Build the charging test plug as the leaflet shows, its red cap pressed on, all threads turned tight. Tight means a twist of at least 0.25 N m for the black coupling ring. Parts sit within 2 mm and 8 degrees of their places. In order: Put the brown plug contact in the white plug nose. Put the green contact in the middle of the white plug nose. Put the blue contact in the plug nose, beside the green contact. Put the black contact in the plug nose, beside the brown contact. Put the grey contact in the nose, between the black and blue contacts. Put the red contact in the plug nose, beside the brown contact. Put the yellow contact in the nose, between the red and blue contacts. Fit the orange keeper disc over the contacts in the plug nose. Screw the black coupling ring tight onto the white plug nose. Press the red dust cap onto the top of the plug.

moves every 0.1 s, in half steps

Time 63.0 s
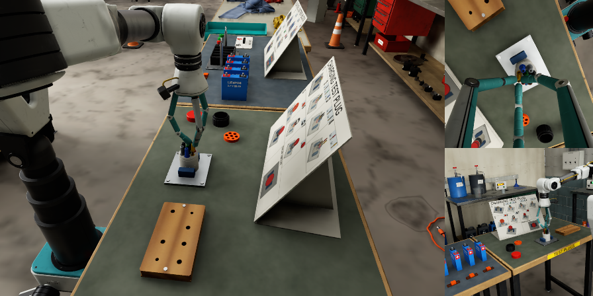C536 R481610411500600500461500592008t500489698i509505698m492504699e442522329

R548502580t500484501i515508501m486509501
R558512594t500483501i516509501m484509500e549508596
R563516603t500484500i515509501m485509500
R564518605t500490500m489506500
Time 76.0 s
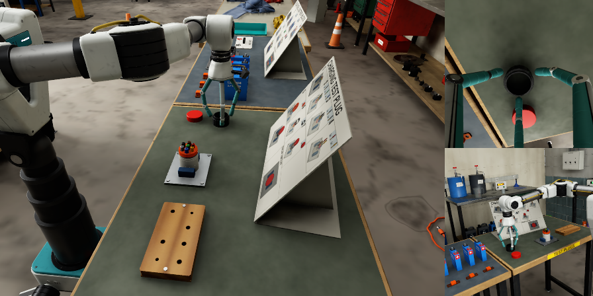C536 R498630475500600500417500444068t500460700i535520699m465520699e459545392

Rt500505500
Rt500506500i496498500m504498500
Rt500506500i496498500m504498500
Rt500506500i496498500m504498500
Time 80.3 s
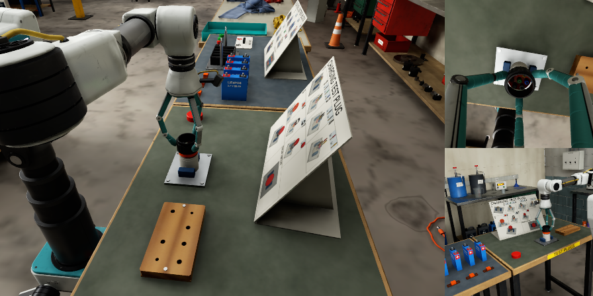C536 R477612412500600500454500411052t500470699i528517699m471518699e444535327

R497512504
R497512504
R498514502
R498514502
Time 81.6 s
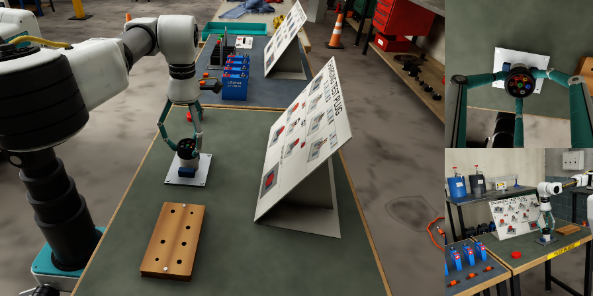C536 R476617412500600500453500412052t500470699i528517699m471518699e444537327

R498500502500586500500
R498500502500610500500
R498502502500620500500
R498502502500624500500
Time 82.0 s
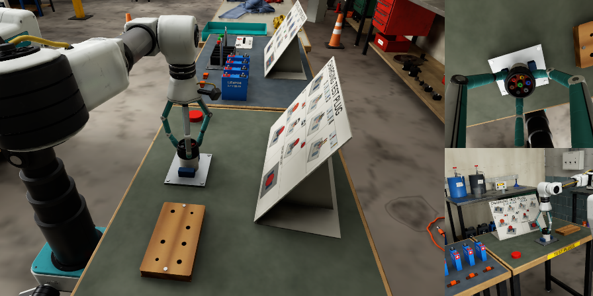C536 R477617412500600500415500447052t500470699i529517699m472518699e444537327

R498500502500624500500
R497500504500626500500t500519495i469486490
R497500504500626500500
R497500504500626500500
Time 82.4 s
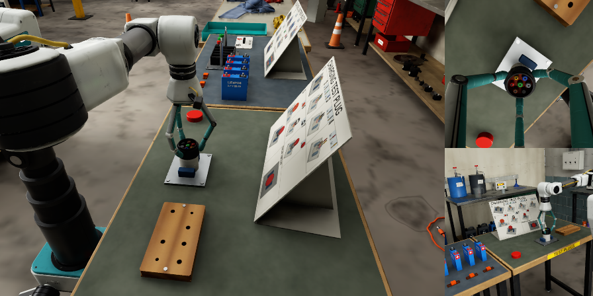C536 R477617411500600500401500514052t500470699i529517699m472518699e444537326

R497500506500624498500
R497500506500624498500
R497500506500624500500
R497500506500626500500t500520495i468488490m528483491
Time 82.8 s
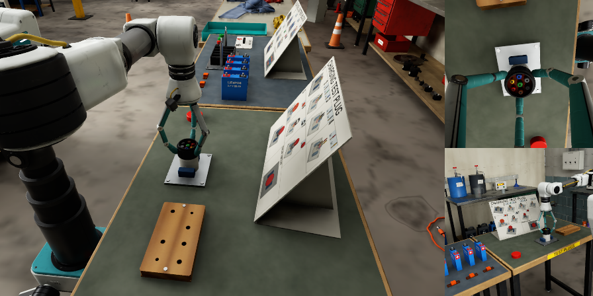C536 R476617411500600500433500574052t500470699i530516699m472517699e444536326

R499500508500626500500
R499500508500626500500
R499500508500624498500
R501500508500624498500
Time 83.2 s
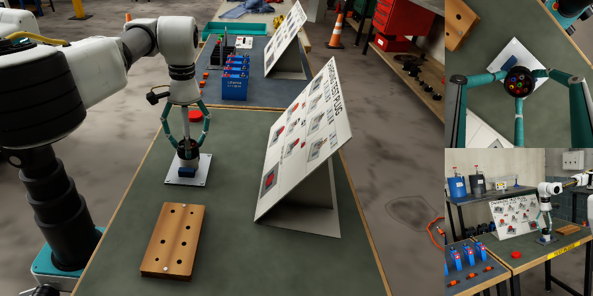C536 R476617411500600499497501600052t500469699i529516699m472516699e444536327

R501498508500624498500
R501498506502626500500
R503500507502626500500
R503500507502626498500i470489491m529486491
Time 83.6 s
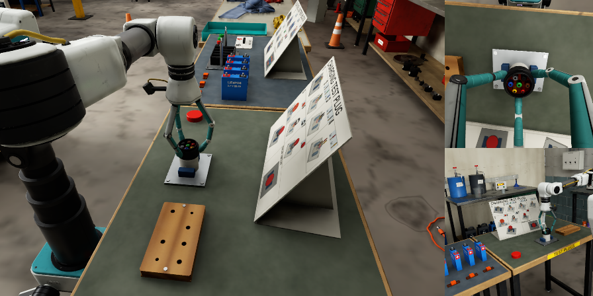C536 R476617411500600500561500579052t500468699i528516698m471516699e444535327

R503498507500626498500
R503498507500624498500
R503498505500624500500
R503500505500624500500
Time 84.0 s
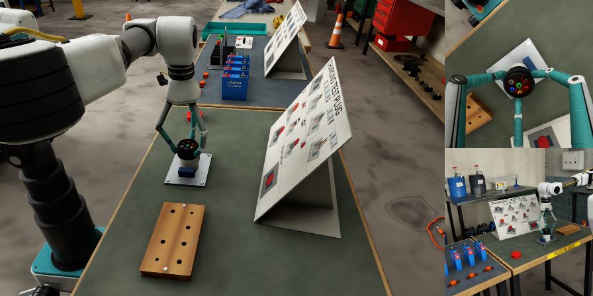C536 R476617411500600500598500521052t500469699i528516698m471516699e444535327

R503500505500626498500
R503498505500626498500
R503498505500626498500i472488491m531487491
R504500503500626498500
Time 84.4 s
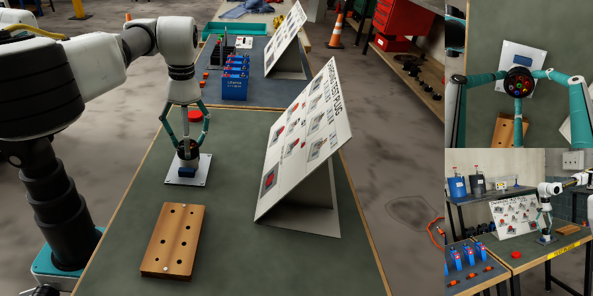C536 R476617412500600500589500453052t500469699i528517698m470516699e444534327

R502500502500626498500
R502498502500626498500
R502498502500616498500
R502498502500582500500i472486491
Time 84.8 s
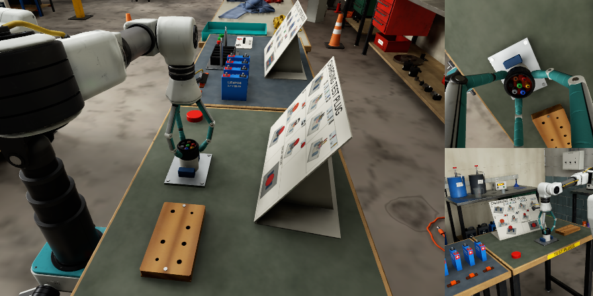C536 R476617412500600500539500408052t500469699i528517698m471517699e444533327

R502498502500546500500
hold
hold
R500498502500502498500
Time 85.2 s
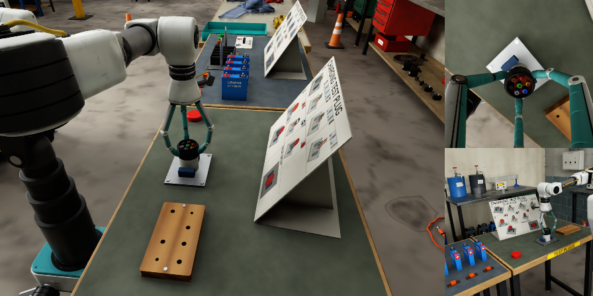C536 R476617412500600500520500402052t500470699i528517698m471517699e444533328

hold
hold
Rt500519496i473487492m529486491e496492497
Rt500509498i487493497m514493497
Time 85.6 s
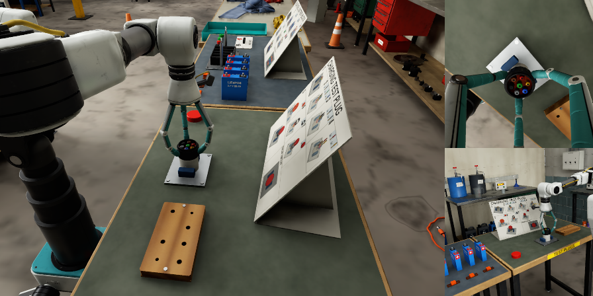C536 R476617412500600500520500402052t500470699i528517699m471517699e444532327

R502498502500498500500t500500499i500500501m500500501
R502498502500480500500t500499500i501501500m499501500
R500500502500454500500t500499500i501501500m499501500
R500500502500416500500t500499500i502501499m500501499
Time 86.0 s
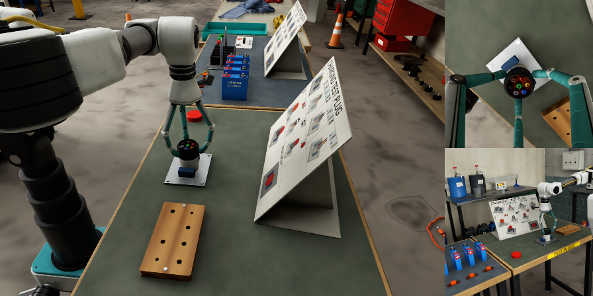C536 R476617412500600500529500404057t500467699i529518699m467518700e444532328

R498498502500384500500t500497500i503501500m499501500
R498498502500364500500t500494500i503501500m498502500e499518492
R498498502500354500500i503501500m498502500
R498498502500350500500t500497501i502501501m499501500e499514494
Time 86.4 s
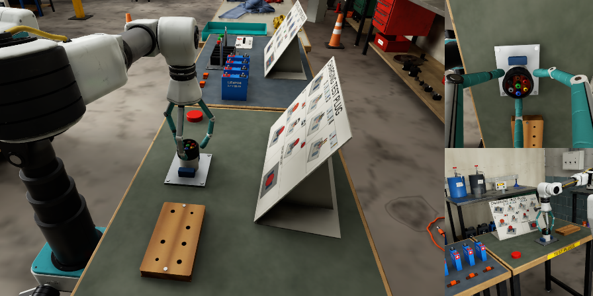C536 R476617412500600500584500445065t500461699i533519699m466520699e444535327

R498498502500348500500
R498498502500348500500m501499500
R498498502500348500500e499514494
R498498502500350500500
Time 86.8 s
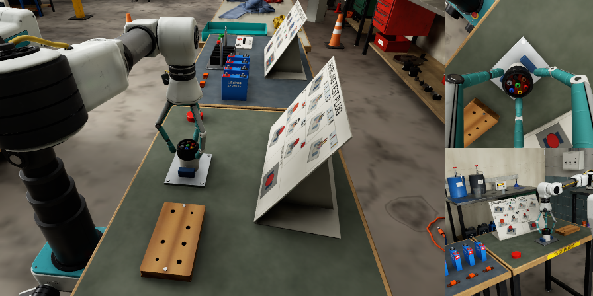C536 R476617412500600500596500527066t500461700i534520700m466520699e444537326

R498498502500350500500
R497498504500348500500e500510498
R500498502498348500500
R500498502498348498500
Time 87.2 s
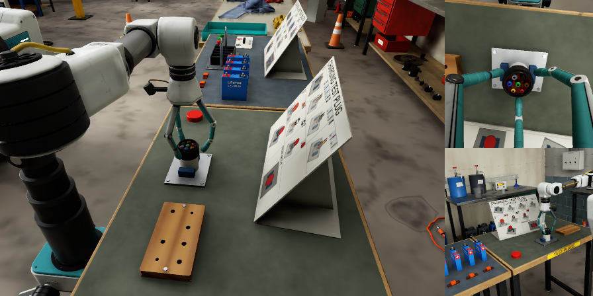C536 R476617412500600500543500590066t500461700i534520700m466520699e444539326

R500498502500350500500
R498498502500350500500e499512496
R498498502500348500500
R497498504500348500500
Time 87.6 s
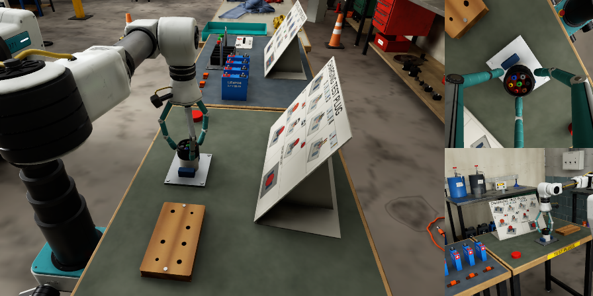C536 R476617412500600500461500592066t500461700i534520700m466520699e444541326

R497498504500348500500e499510496
R500498502498350500500
R500498502498348498500
R497498504500348500500
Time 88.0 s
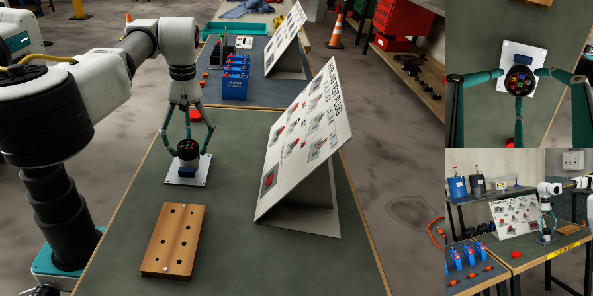C536 R477617412500600500405500531066t500461700i534520700m466520699e445542326

R498498502500348500500e499512496
R498498500500350500500
R498498498500350500500e496508491
R498498498500348500500
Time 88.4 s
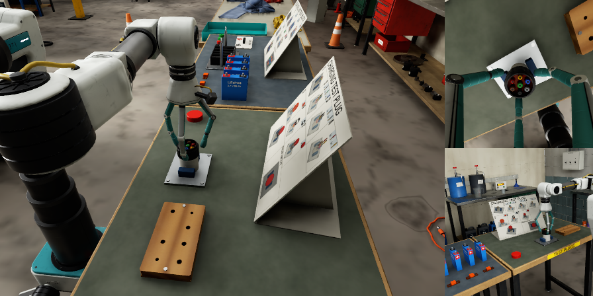C536 R476617412500600500414500449066t500461700i534520700m466520699e445544326

R498498500500356500500t500503500i498498500m502499500
R498498502500394500500t500505500i496497500m504498500
R497498504500440498500t500505500i495497500m504498500
Rt500505500i495497500m504498500
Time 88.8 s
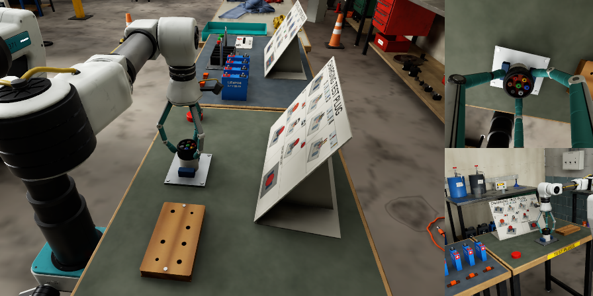C536 R476617411500600500462500408058t500465700i530517700m469518699e445546325

R498498502t500506500i495497500m501500500
Rt500502499i498499499m502499499e497494495
Rt500510497i488493496m513493497
Rt500518495i478487493m524487494
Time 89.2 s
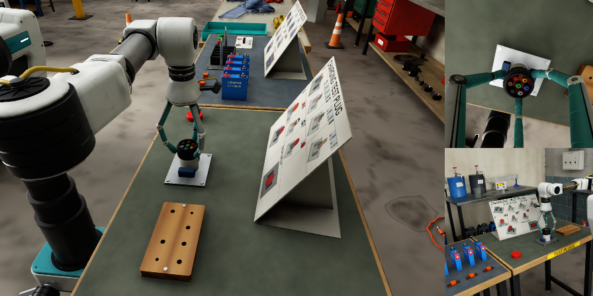C536 R476617411500600500465500406054t500467699i528517699m469517699e444545325

Rt500524494i472483491m530484491
Rm529484491
R498496502500526500500
R498496502500572500500m528483491
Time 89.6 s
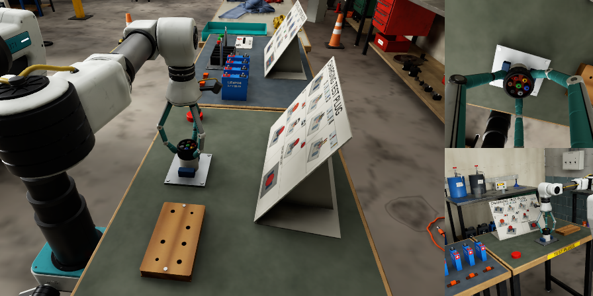C536 R476617411500600500462500407052t500468699i528515699m471518699e444545325

R500498502500616500500i472485491
R500498502500642500500e500492502
R500498502500652500500
R498498502500654500500
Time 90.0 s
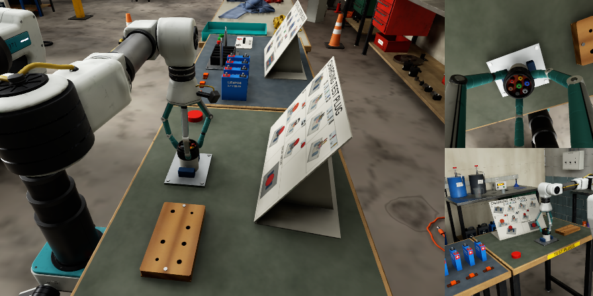C536 R476618411500600500411500454052t500468699i527516699m471518699e444544325

R498498502500656500500e498490500
R499498504500656500500t500521494m527481491
R499498504500658500500
R499498504500658500500e498488500
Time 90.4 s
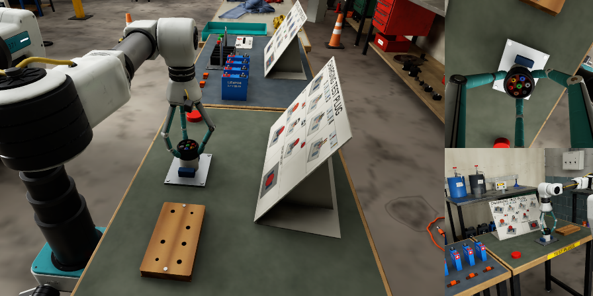C536 R476618411500600500408500539052t500469699i528516699m471518699e444543325

R499498504500658500500
R501498504500656500500
R501498504500656498500i471485490m526480491
R501498504500656498500e498490500
